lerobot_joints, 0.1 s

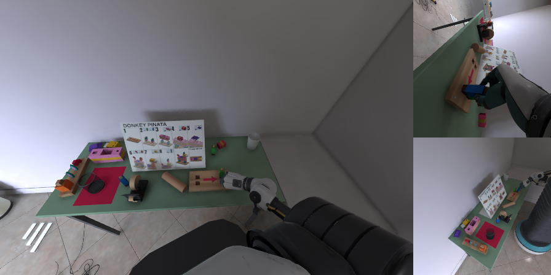R joints -35 36 121 59 -24 -81, 334 -277 83, 65 -12 -75, 37 91 18, 10, tips 16 28 124, 16 61 125, 6 45 62, -10 43 56, -22 42 51. Torso joints 445. Base. Head -25 46. Camera 62 -39 769, 63 -29 -72, -42 -91 0
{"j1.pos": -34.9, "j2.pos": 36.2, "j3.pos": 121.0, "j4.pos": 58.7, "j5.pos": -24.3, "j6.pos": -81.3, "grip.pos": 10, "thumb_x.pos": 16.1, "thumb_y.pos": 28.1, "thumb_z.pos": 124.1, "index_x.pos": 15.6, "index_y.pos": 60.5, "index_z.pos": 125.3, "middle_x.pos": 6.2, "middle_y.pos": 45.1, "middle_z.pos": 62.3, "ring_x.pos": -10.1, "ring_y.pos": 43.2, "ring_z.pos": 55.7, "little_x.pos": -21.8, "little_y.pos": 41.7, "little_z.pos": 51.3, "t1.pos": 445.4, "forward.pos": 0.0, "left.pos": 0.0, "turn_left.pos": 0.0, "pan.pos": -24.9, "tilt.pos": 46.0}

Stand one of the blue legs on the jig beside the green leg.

{"j1.pos": -32.1, "j2.pos": 33.6, "j3.pos": 121.2, "j4.pos": 52.6, "j5.pos": -31.2, "j6.pos": -76.5, "grip.pos": 0, "thumb_x.pos": 17.1, "thumb_y.pos": 51.3, "thumb_z.pos": 116.3, "index_x.pos": 19.4, "index_y.pos": 38.5, "index_z.pos": 116.4, "middle_x.pos": 6.1, "middle_y.pos": 45.1, "middle_z.pos": 62.2, "ring_x.pos": -10.2, "ring_y.pos": 43.5, "ring_z.pos": 55.4, "little_x.pos": -21.4, "little_y.pos": 41.7, "little_z.pos": 51.4, "t1.pos": 445.4, "forward.pos": 0.0, "left.pos": -0.1, "turn_left.pos": 0.0, "pan.pos": -24.9, "tilt.pos": 46.0}
